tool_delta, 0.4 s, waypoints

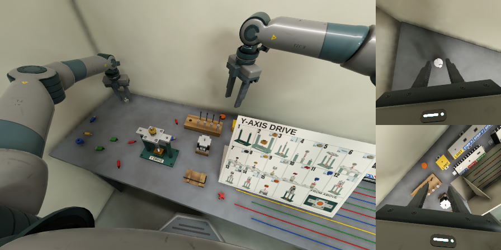R 193 391 469, 0 100 0, 36 0 -93, 61. L -404 585 713, -1 99 14, 99 0 12, 47. Base. Head 9 50. Camera 1397, 0 77 64, 100 0 0

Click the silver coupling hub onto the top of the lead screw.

R500500500 L498500518500500500500 B500500500 E500499
